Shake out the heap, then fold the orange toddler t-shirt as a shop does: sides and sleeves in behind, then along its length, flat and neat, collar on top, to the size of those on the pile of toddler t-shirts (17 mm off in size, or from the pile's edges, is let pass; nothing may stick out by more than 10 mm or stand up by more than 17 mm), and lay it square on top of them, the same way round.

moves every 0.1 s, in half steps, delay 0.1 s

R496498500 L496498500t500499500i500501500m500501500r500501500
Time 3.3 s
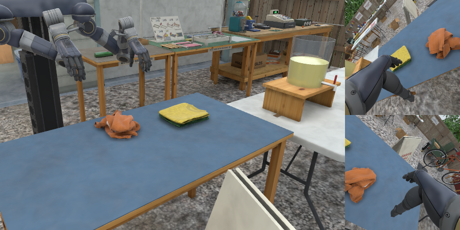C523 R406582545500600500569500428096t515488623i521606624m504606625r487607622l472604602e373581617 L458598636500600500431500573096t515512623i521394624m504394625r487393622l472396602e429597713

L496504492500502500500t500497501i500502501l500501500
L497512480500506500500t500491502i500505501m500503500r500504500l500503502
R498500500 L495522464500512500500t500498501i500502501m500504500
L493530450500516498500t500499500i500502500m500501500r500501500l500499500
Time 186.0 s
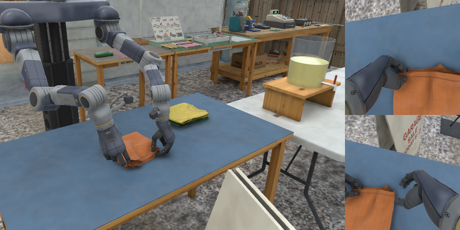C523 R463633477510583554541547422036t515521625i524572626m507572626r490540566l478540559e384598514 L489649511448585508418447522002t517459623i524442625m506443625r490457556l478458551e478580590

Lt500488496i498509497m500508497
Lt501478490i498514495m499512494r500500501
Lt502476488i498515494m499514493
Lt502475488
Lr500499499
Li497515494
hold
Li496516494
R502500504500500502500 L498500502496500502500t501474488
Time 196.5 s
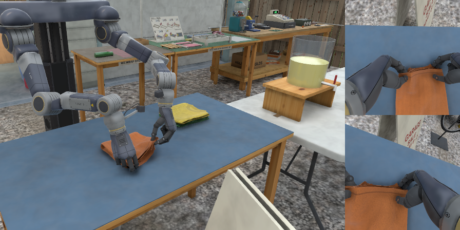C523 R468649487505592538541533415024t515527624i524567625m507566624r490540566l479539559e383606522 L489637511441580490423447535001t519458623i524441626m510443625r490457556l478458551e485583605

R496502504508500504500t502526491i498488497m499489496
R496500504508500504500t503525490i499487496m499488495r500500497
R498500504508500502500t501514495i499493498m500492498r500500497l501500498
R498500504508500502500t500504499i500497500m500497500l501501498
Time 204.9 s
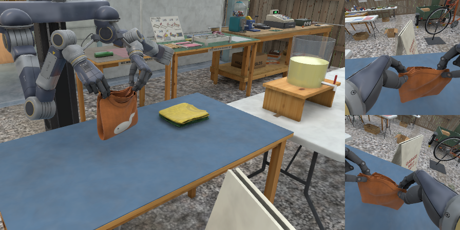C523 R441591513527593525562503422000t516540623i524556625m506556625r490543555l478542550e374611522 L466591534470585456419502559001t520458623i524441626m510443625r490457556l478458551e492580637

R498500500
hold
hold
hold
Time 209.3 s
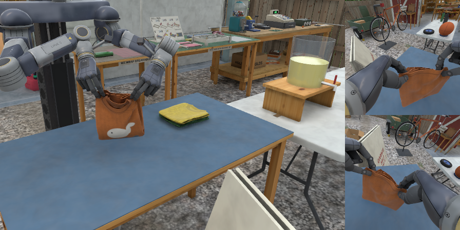C523 R438591513535594498499498400000t516540623i524556625m506556625r490543555l478542550e369565490 L471591508446584493498507600001t520458623i524441626m509444625r490457556l478458551e491575611

R504498500500512500500e514466500 L500498482500516500500
R504498500500512500500e512468500 L501498480498516500500
R504500500500514500500e518470504 L501498480498514500500
R506500500500514500500e518472504 L500500482500514498500
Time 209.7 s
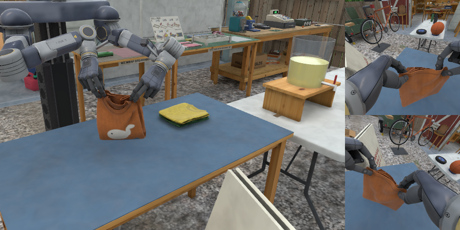C523 R440591513534594494489498401000t515540623i524556625m506556625r490543555l478542550e372558490 L471591504446584499509507599001t520458623i524441626m509444625r490457556l478458551e488572603

R506498498500512500500e514472504 L500498482500516498500m496514493
R504496500500510500500 L498496484500514500500
R502498500500508500500e510484502 L496498490500510500500
R502500502500506500500e508486502 L498500494500506500500t499473487
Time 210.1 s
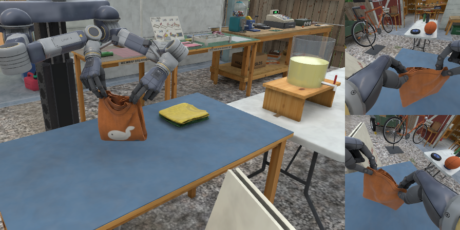C523 R441591512534594492481498402000t515540623i524556625m506556625r490543555l478542550e375553491 L471591500446584505520507598001t520459623i524441626m508445625r490457556l478458551e485568595

R502498502
hold
L498498502i496518493
hold
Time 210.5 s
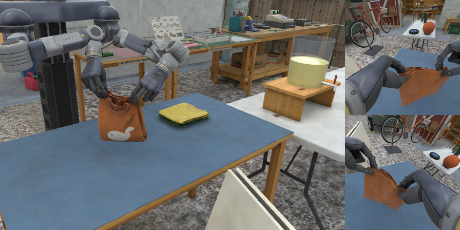C523 R442591512534594491480498402000t515540623i524556625m506556625r490543555l478542550e375552491 L471591500446584505521507598001t520458623i524441626m508445625r490457556l478458551e485568594

hold
hold
Lm497514492
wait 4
B499502499
B498507497
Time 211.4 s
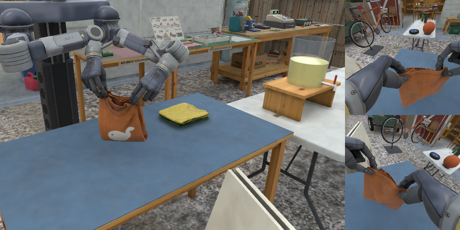C523 R442591512534594491480498402000t515540623i524556625m506556625r490543555l478542550e375552491 L471591500446584505521507598000t519459623i523441626m507445625r490457556l478458551e485568594

B496515493
B494523489
B491531485
B490538483
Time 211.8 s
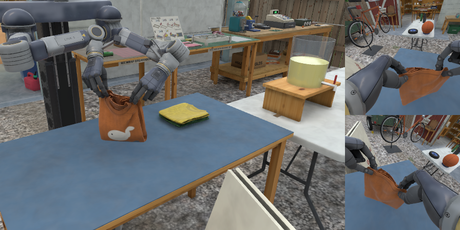C523 R443591518533594490477498403000t515540623i524556625m506556625r490543555l478542550e377552499 L473591504446584507524507597000t519459623i523441626m507445625r490457556l478458551e490568599

B488544480
B487550477
B486555474
B485559472
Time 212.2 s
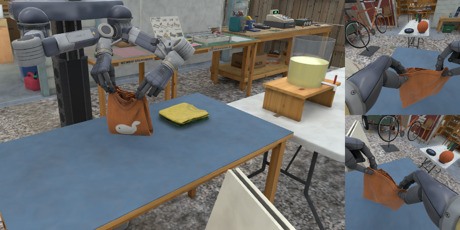C523 R449591532533594488470498405000t515540623i524556625m506556625r490543555l478542550e381552518 L477591517447584511531507595000t519459623i523441626m507445625r490457556l478458551e501568610

B484562470
B483565469
B483567469
B483567469
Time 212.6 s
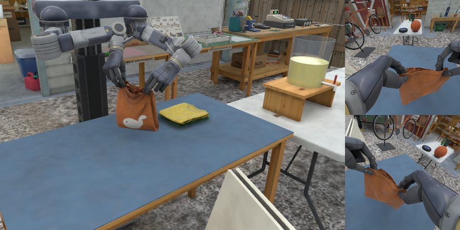C523 R456591548531594485463498407000t515540623i524556625m506556625r490543555l478542550e388552542 L483591530448584515538507592000t519459623i523441626m507445625r490457556l478458551e516568622

B483567469
B483566469
B484563470
B485560472
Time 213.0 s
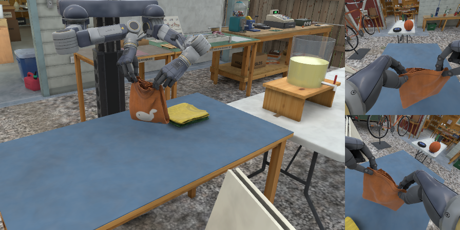C523 R468591568529594482453498412000t515540623i524556625m506556625r490543555l478542550e398552566 L493591547450584521548507587000t520459623i522441626m507445625r490457556l478458551e533568633

B486556474
B487551475
B488546478
B489540481
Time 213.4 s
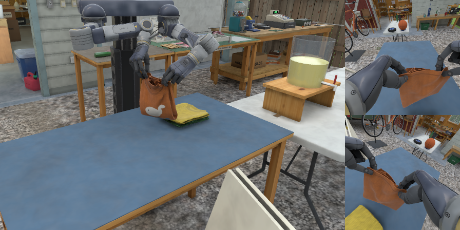C523 R477591579528594480447498415000t515540623i524556625m506556625r490543555l478542550e408552584 L500591557451584524554507584000t519459623i522441626m507445625r490457556l478458551e547568641

L496498502 B491533485
B493525488
Lt500472486 B495517491
B497510495
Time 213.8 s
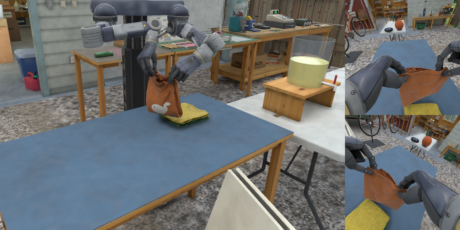C523 R483591587527594478443497418000t515540623i524556625m506556625r490543555l478542550e413552593 L505591563452584526557507582000t519459624i522442626m507445625r490457556l478458551e555568644

hold
hold
hold
hold
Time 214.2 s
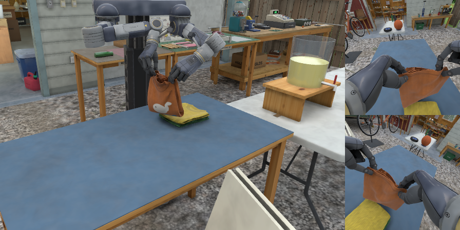C523 R483591587527594478443498418000t515540623i524556625m506556625r490543555l478542550e414552594 L505591563453584526558507581000t519459624i522442626m507445625r490457556l478458551e555568645

hold
hold
hold
hold
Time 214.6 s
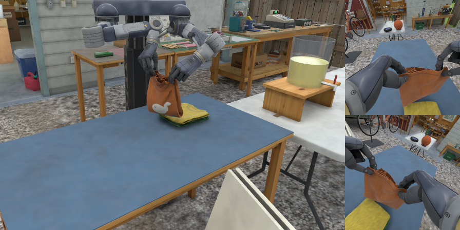C523 R483591587527594478443498418000t515540623i524556625m506556625r490543555l478542550e414552594 L505591563453584526558507581000t519459624i522442626m507445625r490457556l478458551e555568645

hold
hold
hold
hold
